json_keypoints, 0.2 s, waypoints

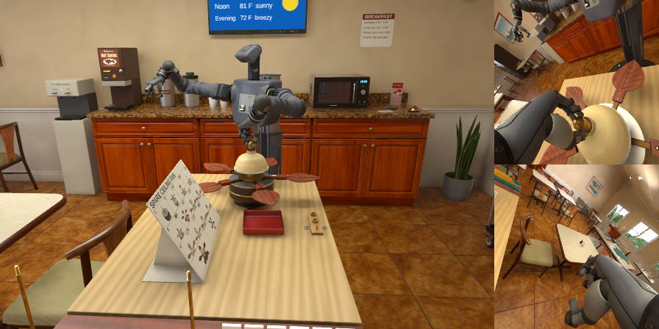R 519 -369 1175, 17 0 -99, 99 1 17, 29, tips 16 16 107, 16 77 108, 6 44 74, -10 40 66, -22 39 59. L 561 395 1036, 0 0 -100, 25 97 0, 20, tips 17 -28 124, 25 -63 126, 6 -62 125, -10 -42 56, -22 -42 51. Base. Camera 1705 1344 1437, -72 -61 -32, -64 76 -1
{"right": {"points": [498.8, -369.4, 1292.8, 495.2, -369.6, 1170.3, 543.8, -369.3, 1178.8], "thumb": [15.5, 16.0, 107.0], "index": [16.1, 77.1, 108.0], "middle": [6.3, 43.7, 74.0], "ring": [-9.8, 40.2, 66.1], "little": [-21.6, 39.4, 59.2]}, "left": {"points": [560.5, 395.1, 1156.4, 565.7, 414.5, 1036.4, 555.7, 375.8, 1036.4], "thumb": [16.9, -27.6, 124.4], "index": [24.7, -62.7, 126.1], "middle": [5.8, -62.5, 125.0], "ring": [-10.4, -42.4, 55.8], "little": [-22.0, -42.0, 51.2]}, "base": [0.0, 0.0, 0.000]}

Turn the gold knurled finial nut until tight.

{"right": {"points": [498.9, -369.7, 1292.5, 495.1, -369.9, 1170.0, 544.2, -369.7, 1178.6], "thumb": [15.4, 16.0, 107.0], "index": [16.0, 77.0, 108.0], "middle": [6.3, 43.8, 72.5], "ring": [-9.8, 40.4, 66.1], "little": [-21.6, 39.6, 59.2]}, "left": {"points": [561.4, 394.8, 1157.6, 562.1, 416.5, 1037.6, 561.0, 373.2, 1037.6], "thumb": [16.9, -25.6, 124.4], "index": [24.7, -64.7, 126.1], "middle": [5.8, -65.5, 125.0], "ring": [-10.7, -42.7, 55.4], "little": [-21.3, -41.1, 52.0]}, "base": [-0.1, 0.0, 0.001]}
